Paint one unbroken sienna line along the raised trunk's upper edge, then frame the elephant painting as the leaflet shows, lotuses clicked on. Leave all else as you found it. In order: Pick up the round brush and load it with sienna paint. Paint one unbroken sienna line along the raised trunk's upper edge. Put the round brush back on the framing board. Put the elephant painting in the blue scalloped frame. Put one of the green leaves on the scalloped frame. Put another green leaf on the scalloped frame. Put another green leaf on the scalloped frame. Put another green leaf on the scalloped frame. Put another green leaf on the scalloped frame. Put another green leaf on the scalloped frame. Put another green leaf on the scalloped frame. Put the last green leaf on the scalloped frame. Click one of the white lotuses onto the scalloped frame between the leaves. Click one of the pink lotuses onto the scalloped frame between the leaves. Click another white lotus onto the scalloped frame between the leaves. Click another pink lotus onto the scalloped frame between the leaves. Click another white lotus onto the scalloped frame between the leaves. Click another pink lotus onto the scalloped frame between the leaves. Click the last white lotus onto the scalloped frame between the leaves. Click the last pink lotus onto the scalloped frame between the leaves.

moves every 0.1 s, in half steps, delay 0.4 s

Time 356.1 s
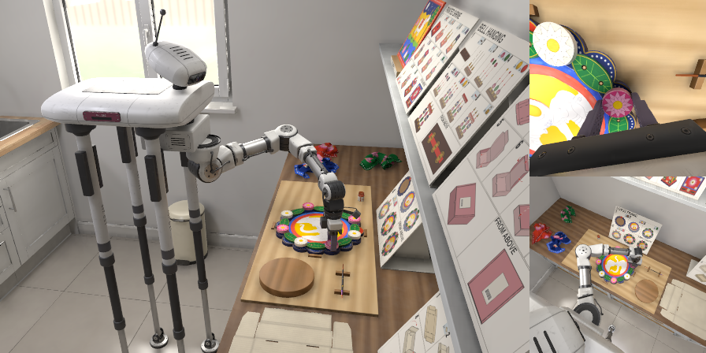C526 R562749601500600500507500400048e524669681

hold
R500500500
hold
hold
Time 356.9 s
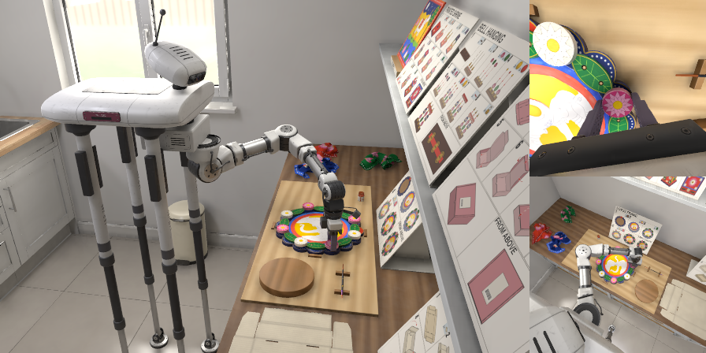C526 R562749601500600500507500400048e524669681

hold
R500498500
R500482500
R500462500
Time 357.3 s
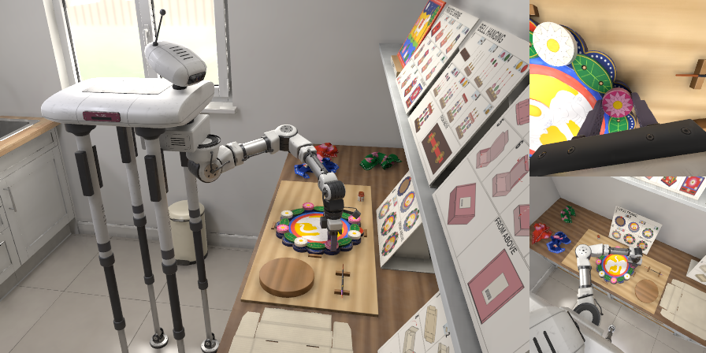C526 R562749601500600500507500400055e524669681

R498438504
R497424511501500501531e486458511
R492420532e475452523
R485430553500500500500e461458546
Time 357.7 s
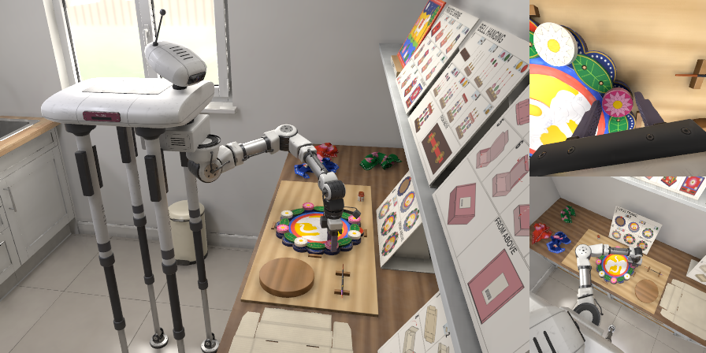C526 R563747601500600500507500400059e523667681

R478454582e448474567
R475476598e437484576
R474490605e432490576
R472492607e426492573
